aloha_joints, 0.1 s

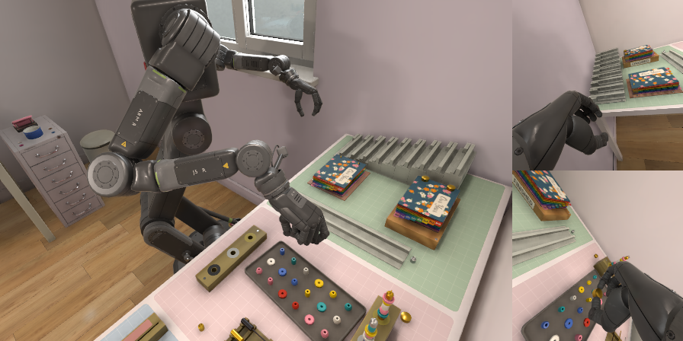R joints -47 15 44 134 14 -67 26, 143 -521 116, -8 -15 -99, 72 -70 5, 7, tips 17 31 106, 18 62 108, 6 45 64, -10 41 58, -21 41 52. L joints 32 39 -55 103 57 -41 14, 431 55 113, -6 -37 -93, -80 58 -18, 31, tips 15 -24 124, 21 -70 125, 4 -69 125, -12 -70 122, -28 -72 109. Torso joints 393. Base. Camera -50 -902 644, 20 77 -60, 95 -30 -7
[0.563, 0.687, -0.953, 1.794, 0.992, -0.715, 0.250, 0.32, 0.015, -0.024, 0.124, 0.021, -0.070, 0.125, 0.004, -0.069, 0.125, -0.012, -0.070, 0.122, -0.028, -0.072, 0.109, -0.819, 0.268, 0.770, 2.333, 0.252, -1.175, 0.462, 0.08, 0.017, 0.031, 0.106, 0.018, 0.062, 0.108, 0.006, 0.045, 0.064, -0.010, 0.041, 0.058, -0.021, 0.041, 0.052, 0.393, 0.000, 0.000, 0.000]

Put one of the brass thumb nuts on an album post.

[0.562, 0.687, -0.953, 1.795, 0.992, -0.715, 0.250, 0.32, 0.015, -0.024, 0.124, 0.021, -0.070, 0.125, 0.004, -0.070, 0.125, -0.012, -0.070, 0.122, -0.028, -0.072, 0.109, -0.777, 0.377, 0.669, 2.297, 0.319, -1.113, 0.370, 0.00, 0.017, 0.035, 0.105, 0.018, 0.059, 0.106, 0.006, 0.045, 0.065, -0.010, 0.041, 0.058, -0.021, 0.040, 0.053, 0.393, 0.000, 0.000, 0.000]
